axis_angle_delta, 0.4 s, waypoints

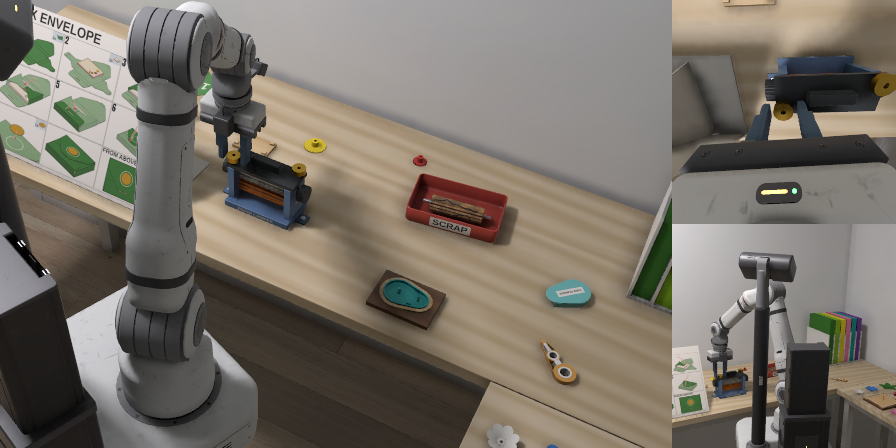R 405 281 116, 0 0 -100, 41 -91 0, 35. Base. Camera -347 -748 1205, 50 50 -70, 74 -67 6

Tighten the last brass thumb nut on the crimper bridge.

position: 0.0 0.0 0.0; gripper: 1.3
base: 0.0 0.0 0.0
